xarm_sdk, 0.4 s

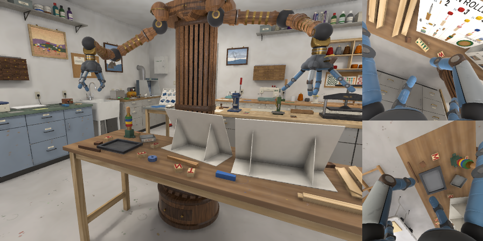R 655 -394 1187, 0 0 -100, -41 91 0, 58, tips 0 -39 179, 146 0 157, 0 39 179, -146 0 157. L 337 846 1185, 0 0 -100, 94 -35 0, 57, tips 0 38 179, 146 0 157, 0 -38 179, -140 0 163. Base. Camera 1492 708 1236, -86 -46 -20, -47 88 0
right.set_servo_cartesian([654.8, -394.3, 1187.2, -179.8, -0.1, -155.5])
right.set_gripper_position(252)
right.move_thumb(0.0, -38.8, 178.7)
right.move_index(146.2, 0.0, 157.3)
right.move_middle(0.0, 38.7, 178.9)
right.move_ring(-146.2, 0.0, 157.4)
left.set_servo_cartesian([336.6, 846.2, 1185.4, 179.9, 0.2, 69.4])
left.set_gripper_position(247)
left.move_thumb(0.0, 38.2, 179.0)
left.move_index(146.4, 0.0, 157.2)
left.move_middle(0.0, -38.3, 178.7)
left.move_ring(-140.1, 0.0, 162.7)
base.move(0.0, 0.0, 0.0)

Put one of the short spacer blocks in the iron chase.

right.set_servo_cartesian([652.9, -392.8, 1184.9, -179.7, 0.0, -155.5])
right.set_gripper_position(251)
right.move_thumb(0.0, -38.8, 178.5)
right.move_index(146.0, 0.0, 157.6)
right.move_middle(0.0, 38.6, 178.4)
right.move_ring(-146.0, 0.0, 157.6)
left.set_servo_cartesian([334.8, 847.3, 1182.1, 179.8, 0.2, 69.5])
left.set_gripper_position(248)
left.move_thumb(0.0, 38.6, 178.8)
left.move_index(146.4, 0.0, 157.4)
left.move_middle(0.0, -38.6, 178.8)
left.move_ring(-145.8, 0.0, 157.0)
